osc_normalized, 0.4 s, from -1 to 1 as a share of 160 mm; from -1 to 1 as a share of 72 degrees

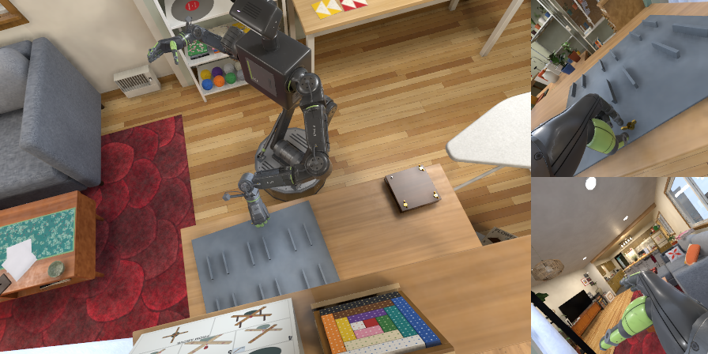R 316 -398 1211, 79 61 -8, 60 -73 32, 96, tips 15 -12 123, 21 106 124, 4 106 125, -13 107 122, -28 104 102. L 533 337 875, 1 0 -100, -49 -87 0, 5, tips 15 -32 124, 15 -62 125, 7 -43 74, -10 -40 66, -22 -39 59. Base. Camera 665 760 2226, -21 -37 -91, -68 72 -14

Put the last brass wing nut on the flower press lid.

[0.000, 0.000, 0.000, 0.000, 0.000, 0.000, -1.00, 0.000, 0.000, 0.000, 0.000, 0.000, 0.000, 0.000, 0.000, 0.000, 0.000, 0.000, 0.000, 0.000, 0.000, 0.000, -0.002, 0.001, -0.002, 0.000, 0.000, 0.000, 1.00, 0.001, -0.049, 0.002, 0.009, 0.048, 0.004, 0.000, 0.000, 0.000, 0.000, 0.000, 0.000, 0.000, 0.000, 0.000, 0.000, 0.000, 0.000]
